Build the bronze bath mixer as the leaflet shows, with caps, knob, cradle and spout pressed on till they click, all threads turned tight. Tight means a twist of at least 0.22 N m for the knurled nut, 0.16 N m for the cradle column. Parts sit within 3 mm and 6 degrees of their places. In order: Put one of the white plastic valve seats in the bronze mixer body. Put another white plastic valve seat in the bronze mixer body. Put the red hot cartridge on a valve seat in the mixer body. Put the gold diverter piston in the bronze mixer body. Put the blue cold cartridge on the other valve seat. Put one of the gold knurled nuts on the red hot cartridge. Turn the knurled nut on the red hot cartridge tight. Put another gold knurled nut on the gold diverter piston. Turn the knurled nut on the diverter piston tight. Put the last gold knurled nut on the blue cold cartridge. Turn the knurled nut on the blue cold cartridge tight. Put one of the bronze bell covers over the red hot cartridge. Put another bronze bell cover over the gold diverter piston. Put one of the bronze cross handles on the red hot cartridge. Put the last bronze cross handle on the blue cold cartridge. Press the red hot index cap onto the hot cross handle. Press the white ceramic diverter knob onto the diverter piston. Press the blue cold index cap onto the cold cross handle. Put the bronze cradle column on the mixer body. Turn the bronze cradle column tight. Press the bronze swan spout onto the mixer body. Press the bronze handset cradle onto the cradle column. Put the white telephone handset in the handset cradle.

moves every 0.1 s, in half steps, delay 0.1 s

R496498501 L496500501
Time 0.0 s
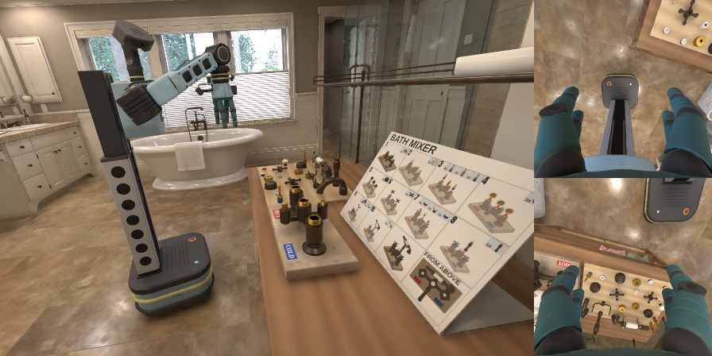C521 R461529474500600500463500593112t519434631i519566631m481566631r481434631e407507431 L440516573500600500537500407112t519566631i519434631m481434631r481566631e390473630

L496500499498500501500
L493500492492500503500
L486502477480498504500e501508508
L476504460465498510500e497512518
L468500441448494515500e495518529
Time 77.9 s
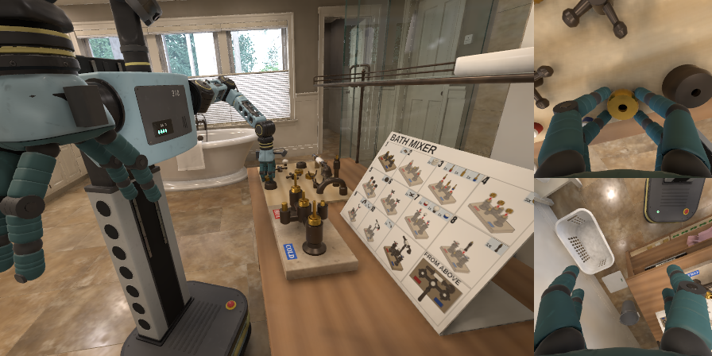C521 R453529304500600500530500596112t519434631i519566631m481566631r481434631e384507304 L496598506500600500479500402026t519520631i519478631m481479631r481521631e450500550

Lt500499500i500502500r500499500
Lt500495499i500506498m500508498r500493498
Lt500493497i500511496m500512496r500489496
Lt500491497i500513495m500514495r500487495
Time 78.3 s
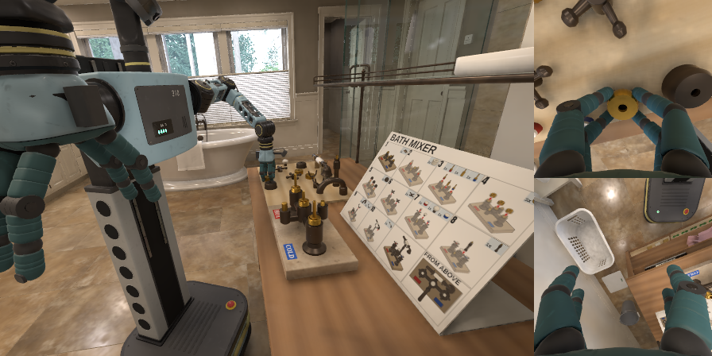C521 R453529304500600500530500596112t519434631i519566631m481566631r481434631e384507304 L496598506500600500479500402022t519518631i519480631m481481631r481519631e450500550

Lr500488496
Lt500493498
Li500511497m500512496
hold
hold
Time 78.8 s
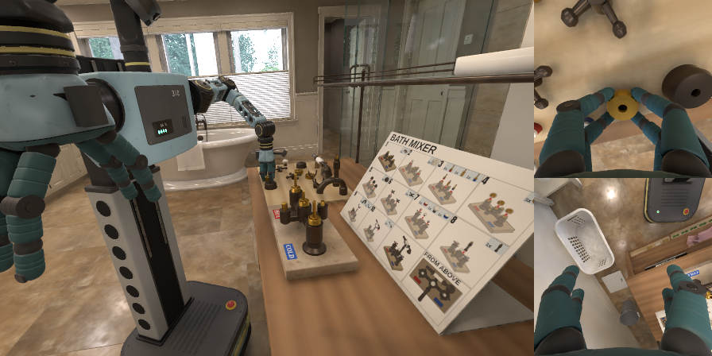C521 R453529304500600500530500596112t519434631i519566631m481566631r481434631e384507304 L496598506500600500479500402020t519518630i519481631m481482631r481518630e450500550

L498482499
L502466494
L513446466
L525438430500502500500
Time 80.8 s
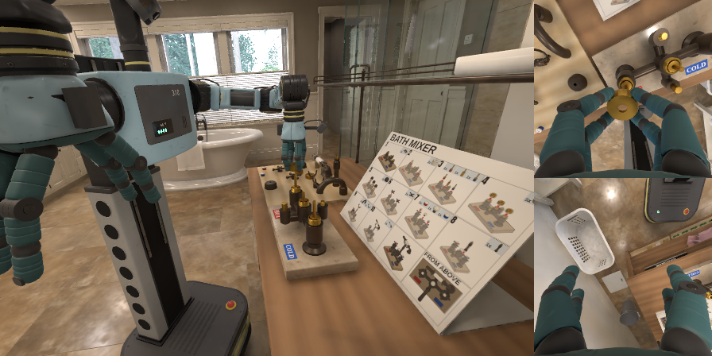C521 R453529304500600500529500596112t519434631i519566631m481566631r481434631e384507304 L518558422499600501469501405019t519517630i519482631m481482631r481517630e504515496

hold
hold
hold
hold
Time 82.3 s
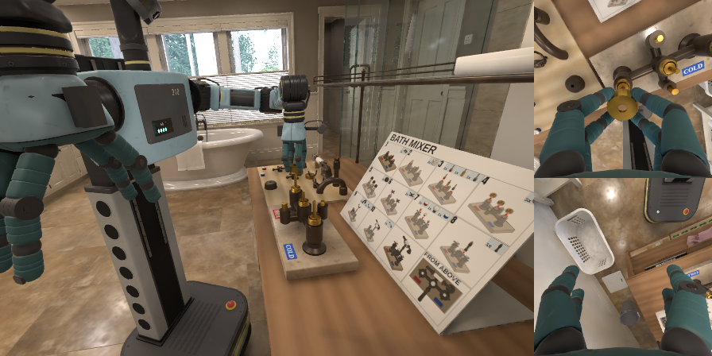C521 R453529304500600500530500596112t519434631i519566631m481566631r481434631e384506304 L518558422499600500469500405019t519517630i519482631m481482631r481517630e503515496

L499518502501498498500
L498520501500494500500
L498528501500490500500
L498536501500488500500
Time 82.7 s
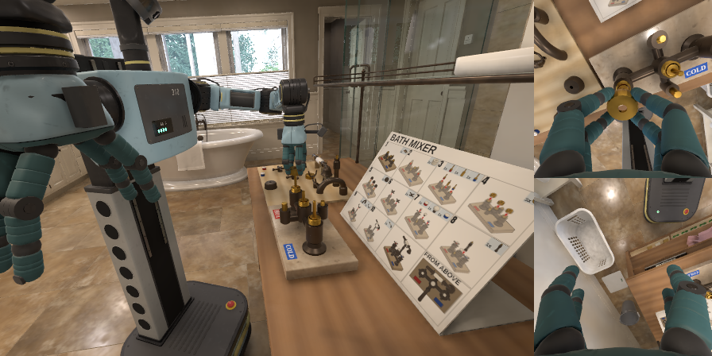C521 R453529304500600500530500596112t519434631i519566631m481566631r481434631e384506304 L518561422500600501471501404019t519517630i519482631m481482631r481517630e503516496

L499542504500486500500
L499546504500486500500
L499546504500486500500
L499542502500488500500
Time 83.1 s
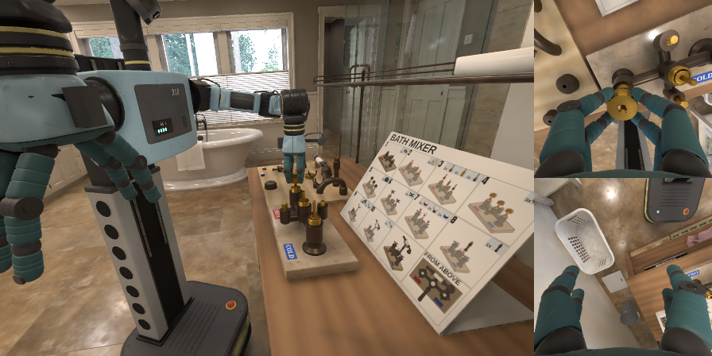C521 R453529304500600500530500596112t519434631i519566631m481566631r481434631e384506304 L518569422500600501478501402019t519517630i519482631m481482631r481517630e502520496

L498528501498492499500
hold
L499512502500498500500t500492498r500487496
hold
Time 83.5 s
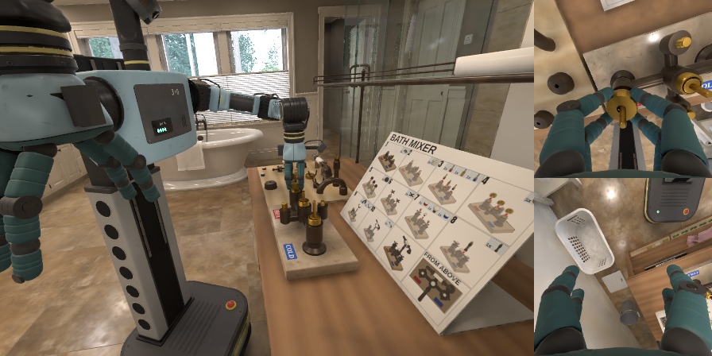C521 R453529304500600500530500596112t519434631i519566631m481566631r481434631e384506304 L518573421500600500483500401019t519517630i519481631m481482631r481517630e502522496

L499500504
L499500504500508500500
L499500504500550500500e504490501
L499500502500596500500r500485494
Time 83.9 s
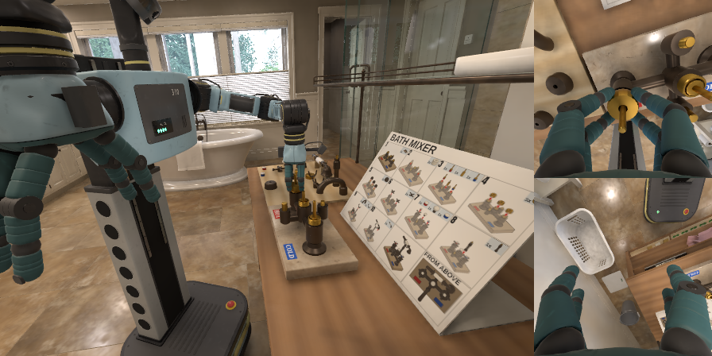C521 R453529304500600500530500596112t519434631i519566631m481566631r481434631e384506304 L518573422500600501481501402019t519518630i519482630m481483630r481518630e502521496

L499500502500630500500
L499500502500644500500
L499500502498648499500e502488501
L499500502498648499500
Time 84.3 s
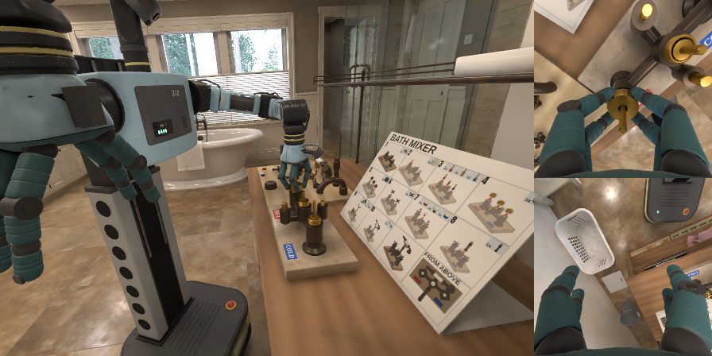C521 R453529304500600500530500596112t519434631i519566631m481566631r481434631e384507304 L518574422500600501419501441019t519517630i519482630m481483630r481518630e503519496

L499500502500648500500
L499500502500648500500e502488499
L499500502500648500500
L499500502500648500500
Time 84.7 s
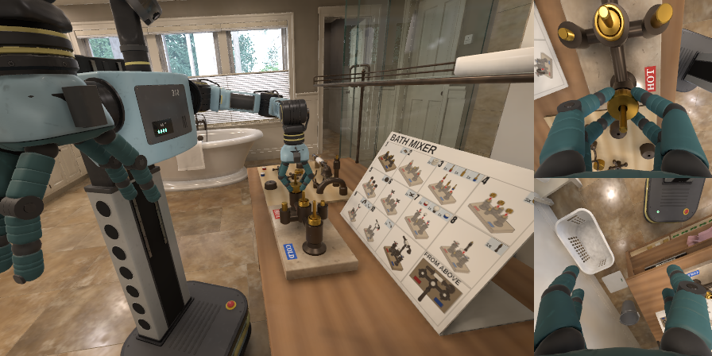C521 R453529304500600500530500596112t519434631i519566631m481566631r481434631e384507304 L518574422501600500403501525019t519517630i519482630m481483630r481518630e503517497

L499500502500648500500e502488501
L499500502500648500500
L499500502500646500500
L499500502500646500500
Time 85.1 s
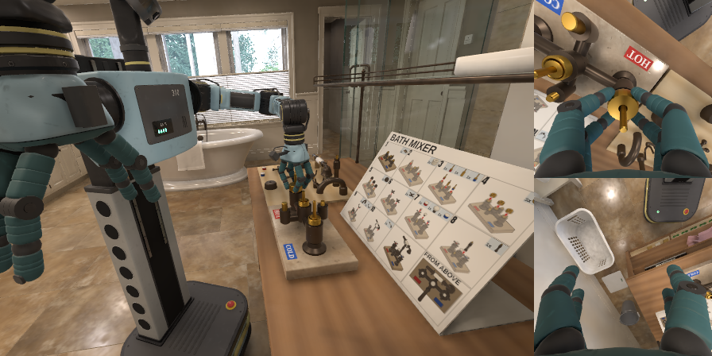C521 R453529304500600500530500596112t519434631i519566631m481566631r481434631e384507304 L518574422500600499458501591019t519517630i519482630m481483630r481518630e503515497

L499500502500646500500e502488501
L499500502500648500500
L499500504500648500500i501515494m501515494r501484494
L499500504500648500500
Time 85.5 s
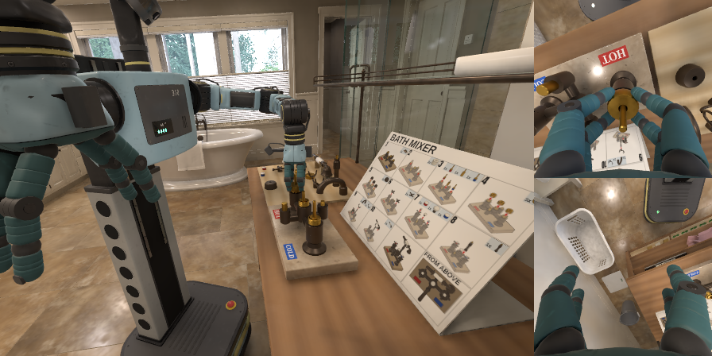C521 R453529304500600500530500596112t519434631i519566631m481566631r481434631e384507304 L518574422500600499543501590019t519517630i519482630m481483630r481517630e503514497

L497500503500648500500
L498500501500648500500e502492494
L498500501500648500500
L499500504500648500500
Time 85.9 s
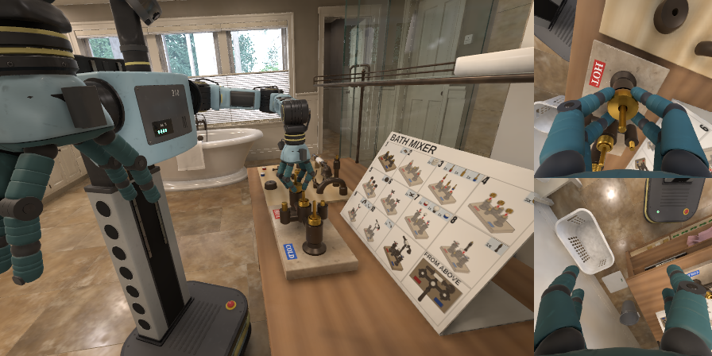C521 R453529304500600500530500596112t519434631i519566631m481566631r481434631e384506304 L518574421499600500597501523019t519517630i519482630m481483630r481517630e504513497

L499500504500648500500
L499500504498648499500e502488501
L499500504498648499500
L499500504498640499500
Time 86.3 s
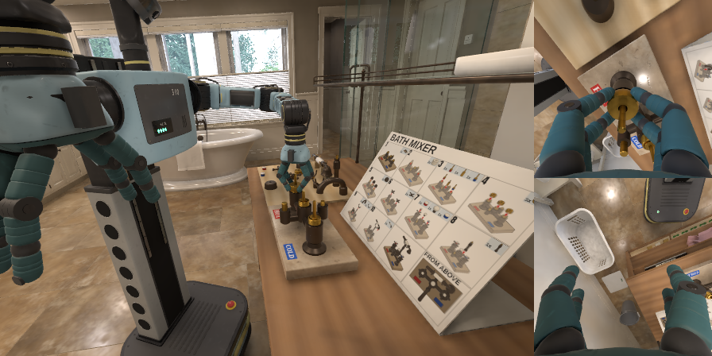C521 R453529304500600500530500596112t519434631i519566631m481566631r481434631e384507304 L518574421499600500580501440019t519517630i519482630m481483630r481517630e504511497

L499500504501598498500i501515495m501515495r501484494
Li501515495m501515495r501484494
L499500502500516500500i501515495m501515495r501484494
Li501515494m501515494r501484494
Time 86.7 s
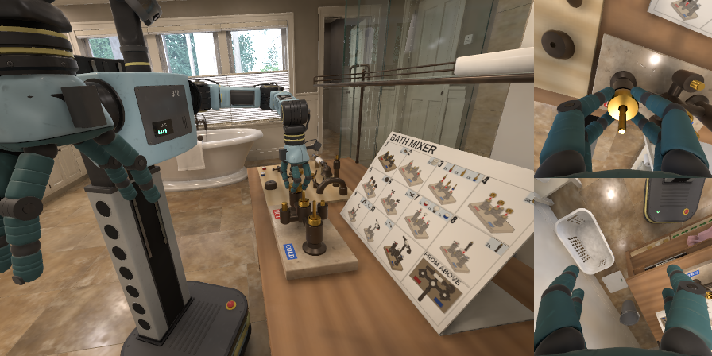C521 R453529304500600500530500596112t519434631i519566631m481566631r481434631e384507304 L518574422500600501537501407019t519517630i519482630m481483630r481517630e504511496

Li501515494m501515494r501484494
Li501515494m501515494r501484494
Lt499493498i501511496m501512496r501488496
Lt500498499i500504499m500504499r500496499
Lt500501500i500499500m500499500r500501500
Lt500503500i500497500m500497500r500503500
Lt500505500i500495500m500495500r500505500
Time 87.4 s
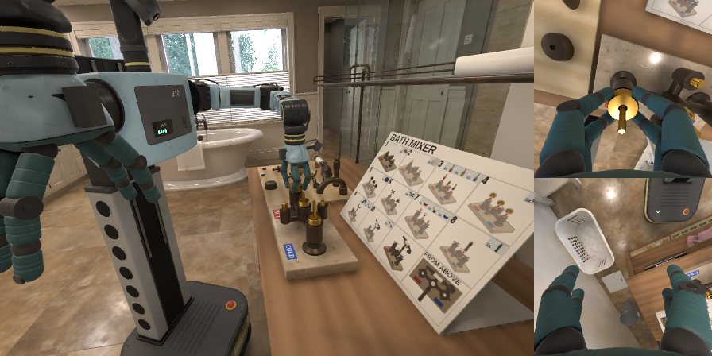C521 R453529304500600500530500596112t519434631i519566631m481566631r481434631e384507304 L518574422499600501537501407023t519519630i519480631m481481631r481519631e504511496

Lt500507500i500493500m500493500r500507500
Lt499506500i500494500m500493500r500507500
Li500497500m500496500r500504500
L497500503500492500500
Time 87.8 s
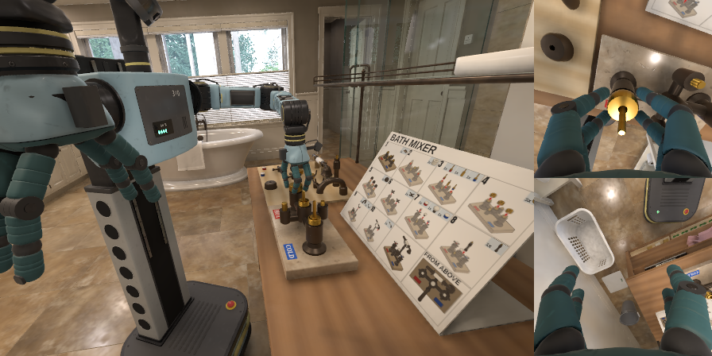C521 R453529304500600500530500596112t519434631i519566631m481566631r481434631e384507304 L518574422499600501537501407036t519526631i519474631m481474631r481526631e504511496

L497500503500450500500
L499498504500404500500
L499498502500370500500e499500502
L499498502500356500500
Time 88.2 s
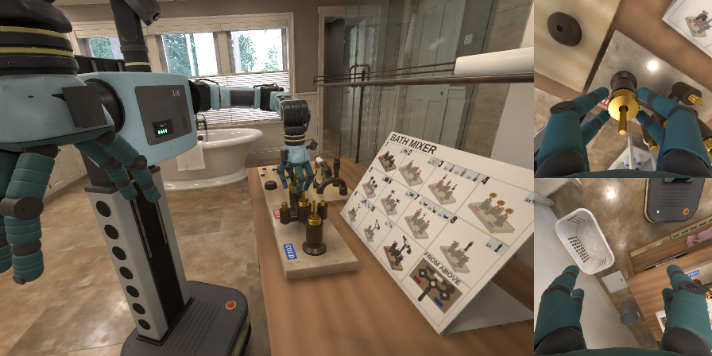C521 R453529304500600500530500596112t519434631i519566631m481566631r481434631e384507304 L518574422499600500573501432036t518526631i519474631m481474631r481526631e504512497

L499500502500354500500
L499498502500352500500
L499498502500352500500
L499498502500352500500e500502500
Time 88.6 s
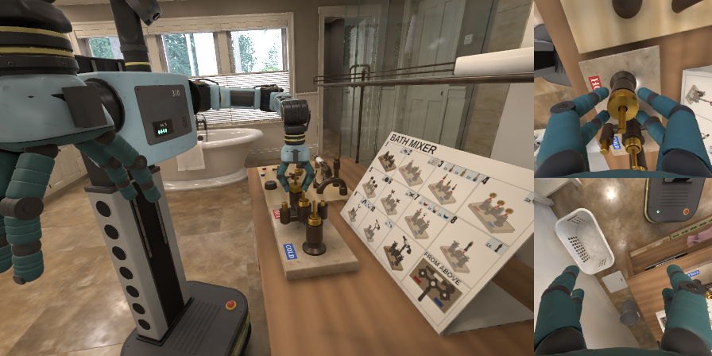C521 R453529304500600500530500596112t519434631i519566631m481566631r481434631e384507304 L518574422499600500599501513036t518526631i519474631m481474631r481526631e504513497

L498500501500352500500
L497500503500352500500
L499498504500352500500
L499498504500354500500
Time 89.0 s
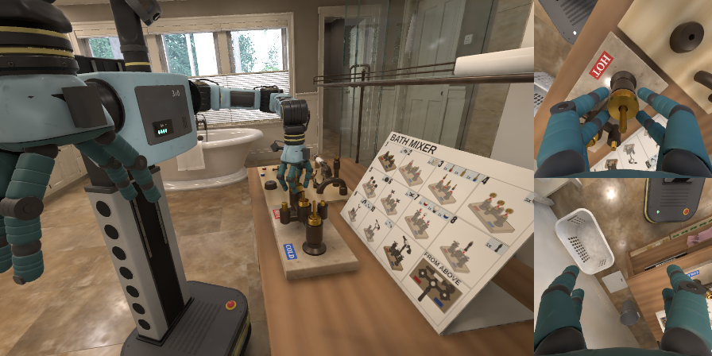C521 R453529304500600500530500596112t519434631i519566631m481566631r481434631e384507304 L518574422500600499552501585036t518526631i519474631m481474631r481526631e503514497

L499498502500354500500e499508498
L499500502500354500500
L499498502498352499500
L498500501498352499500e499504504
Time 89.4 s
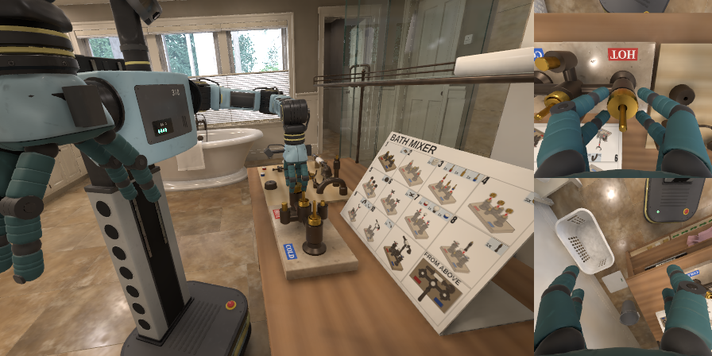C521 R453529304500600500529500596112t519434631i519566631m481566631r481434631e384506304 L518574422500600500468500595036t518526631i519474631m481474631r481526631e503516497

L499498502498352499500
L499498502499352502500
L499498502499352502500
L497500503500352500500
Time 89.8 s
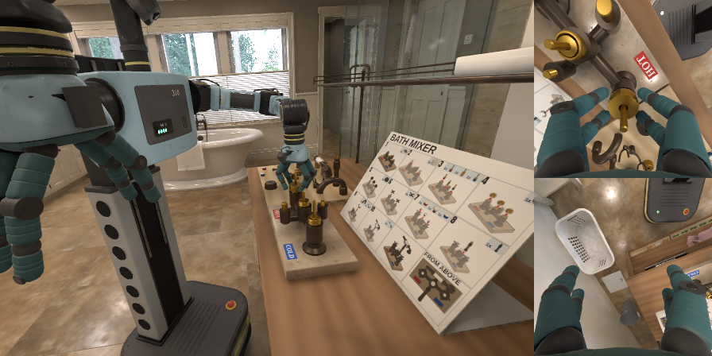C521 R453529304500600500530500596112t519434631i519566631m481566631r481434631e384507304 L518573422500600500406500535036t518526631i519474631m481474631r481526631e503517497

L497500503500354500500e499510498
L498498501500354500500
L499498502500354500500
L499498502500352500500e499508498
